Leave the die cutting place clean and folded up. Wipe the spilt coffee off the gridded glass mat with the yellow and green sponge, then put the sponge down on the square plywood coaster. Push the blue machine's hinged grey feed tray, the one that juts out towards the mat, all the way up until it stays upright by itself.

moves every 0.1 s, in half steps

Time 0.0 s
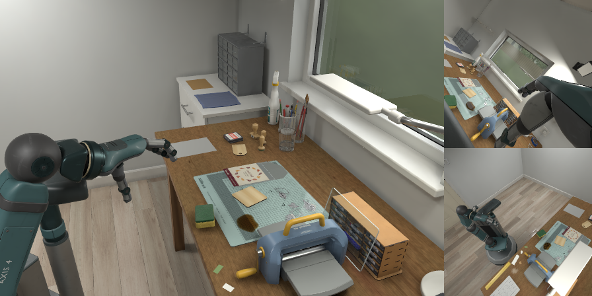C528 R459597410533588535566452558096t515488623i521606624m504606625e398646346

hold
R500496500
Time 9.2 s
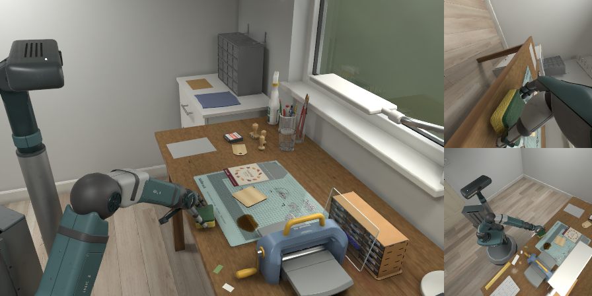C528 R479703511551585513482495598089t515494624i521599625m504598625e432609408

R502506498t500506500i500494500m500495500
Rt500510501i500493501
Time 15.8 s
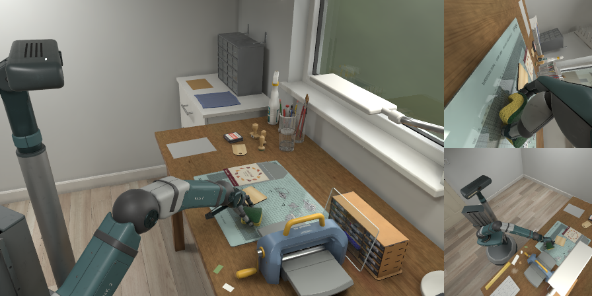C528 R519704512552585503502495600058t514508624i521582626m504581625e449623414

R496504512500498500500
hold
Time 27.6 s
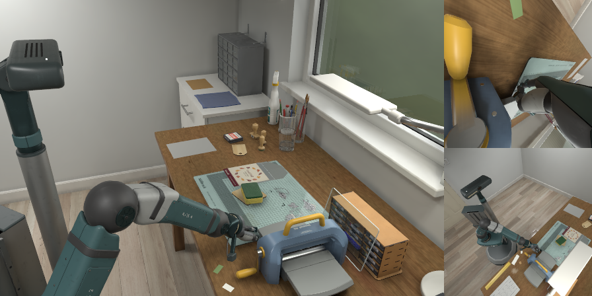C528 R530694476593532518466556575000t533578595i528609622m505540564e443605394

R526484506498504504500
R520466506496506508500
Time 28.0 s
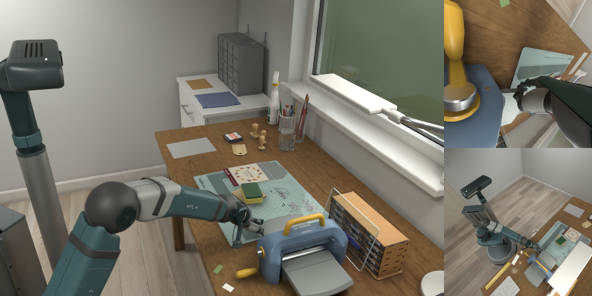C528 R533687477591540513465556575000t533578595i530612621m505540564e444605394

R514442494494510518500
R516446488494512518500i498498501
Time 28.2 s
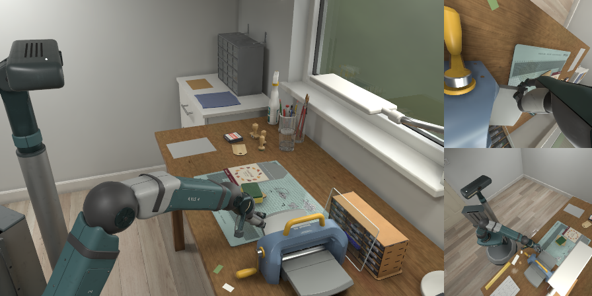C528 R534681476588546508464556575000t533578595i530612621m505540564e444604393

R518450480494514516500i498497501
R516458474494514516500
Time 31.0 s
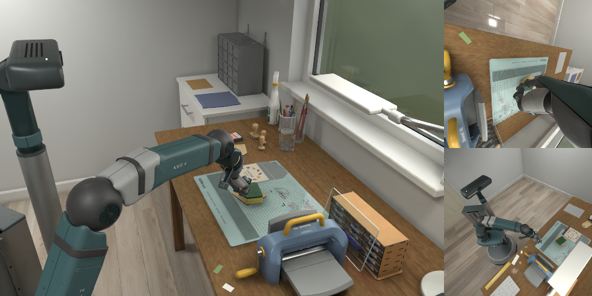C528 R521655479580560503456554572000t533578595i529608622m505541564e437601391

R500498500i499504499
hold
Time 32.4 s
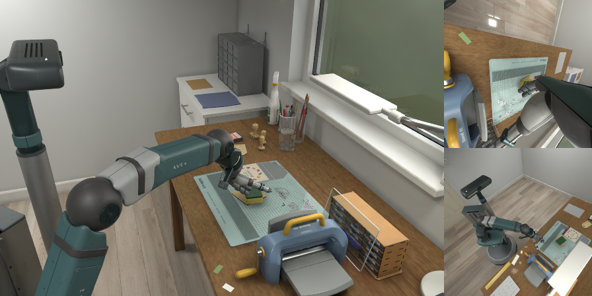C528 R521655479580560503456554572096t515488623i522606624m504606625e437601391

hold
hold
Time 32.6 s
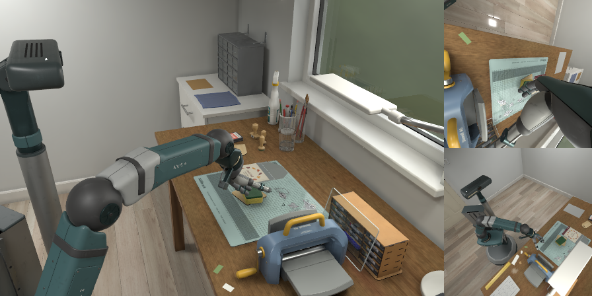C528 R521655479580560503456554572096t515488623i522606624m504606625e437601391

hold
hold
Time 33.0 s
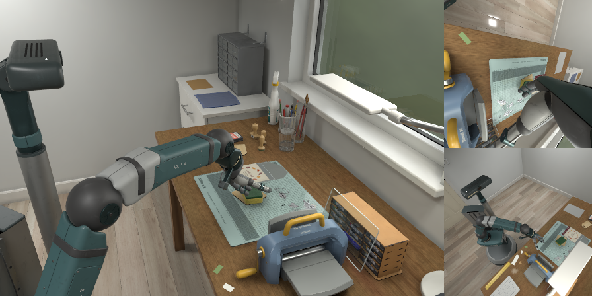C528 R521655479580560503456554572096t515488623i522606624m504606625e437601391

hold
hold
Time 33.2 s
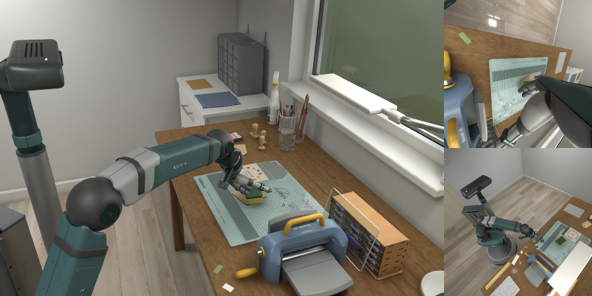C528 R521655479580560503456554572096t515488623i522606624m504606625e437601391

hold
hold
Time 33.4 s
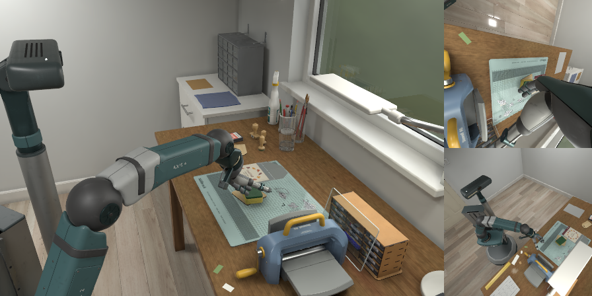C528 R521655479580560503456554572096t515488623i522606624m504606625e437601391

done
